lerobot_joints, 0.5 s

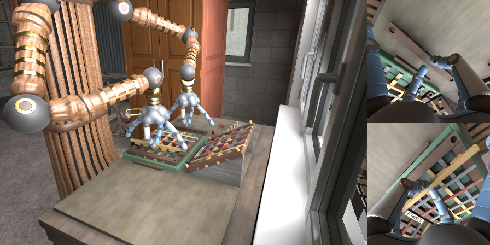R joints 65 45 -112 125 42 -101 -22, 445 -142 90, -2 0 -100, 7 100 0, 5, tips 0 -11 178, 138 0 161, 0 13 178, -140 0 161. L joints 51 75 -125 119 58 -69 -17, 485 190 64, 0 0 -100, 11 99 0, 16, tips 0 18 179, 143 0 160, 0 -18 179, -146 0 157. Torso joints 458. Base. Camera 845 -893 531, -31 87 -38, 94 33 -1
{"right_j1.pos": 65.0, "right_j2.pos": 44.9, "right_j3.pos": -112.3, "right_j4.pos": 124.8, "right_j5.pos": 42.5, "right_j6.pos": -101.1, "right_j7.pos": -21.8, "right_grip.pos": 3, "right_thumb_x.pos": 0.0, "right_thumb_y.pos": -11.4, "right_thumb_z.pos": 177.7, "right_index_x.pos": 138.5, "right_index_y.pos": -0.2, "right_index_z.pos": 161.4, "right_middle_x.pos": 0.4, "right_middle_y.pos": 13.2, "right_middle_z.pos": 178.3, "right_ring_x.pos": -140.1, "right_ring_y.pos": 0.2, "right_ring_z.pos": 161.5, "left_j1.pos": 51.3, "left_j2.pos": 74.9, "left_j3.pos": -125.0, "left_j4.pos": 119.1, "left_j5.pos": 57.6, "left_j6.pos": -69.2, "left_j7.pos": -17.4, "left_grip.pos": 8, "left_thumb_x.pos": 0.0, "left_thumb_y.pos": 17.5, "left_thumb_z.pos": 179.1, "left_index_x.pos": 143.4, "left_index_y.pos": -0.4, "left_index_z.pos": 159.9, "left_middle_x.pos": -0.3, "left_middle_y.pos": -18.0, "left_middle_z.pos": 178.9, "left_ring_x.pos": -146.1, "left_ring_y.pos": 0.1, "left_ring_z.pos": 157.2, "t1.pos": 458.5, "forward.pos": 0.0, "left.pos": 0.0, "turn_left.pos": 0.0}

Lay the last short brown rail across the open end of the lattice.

{"right_j1.pos": 64.0, "right_j2.pos": 43.8, "right_j3.pos": -112.2, "right_j4.pos": 123.4, "right_j5.pos": 40.9, "right_j6.pos": -100.5, "right_j7.pos": -20.5, "right_grip.pos": 0, "right_thumb_x.pos": 0.0, "right_thumb_y.pos": 11.3, "right_thumb_z.pos": 161.2, "right_index_x.pos": 140.0, "right_index_y.pos": -0.2, "right_index_z.pos": 160.9, "right_middle_x.pos": 0.2, "right_middle_y.pos": -22.5, "right_middle_z.pos": 151.3, "right_ring_x.pos": -139.8, "right_ring_y.pos": 0.2, "right_ring_z.pos": 161.7, "left_j1.pos": 51.4, "left_j2.pos": 74.9, "left_j3.pos": -125.0, "left_j4.pos": 119.2, "left_j5.pos": 57.6, "left_j6.pos": -69.1, "left_j7.pos": -17.4, "left_grip.pos": 8, "left_thumb_x.pos": 0.0, "left_thumb_y.pos": 17.1, "left_thumb_z.pos": 178.8, "left_index_x.pos": 145.9, "left_index_y.pos": -0.4, "left_index_z.pos": 157.5, "left_middle_x.pos": -0.1, "left_middle_y.pos": -17.3, "left_middle_z.pos": 178.1, "left_ring_x.pos": -145.5, "left_ring_y.pos": 0.0, "left_ring_z.pos": 157.0, "t1.pos": 458.5, "forward.pos": 0.0, "left.pos": -0.1, "turn_left.pos": 0.0}
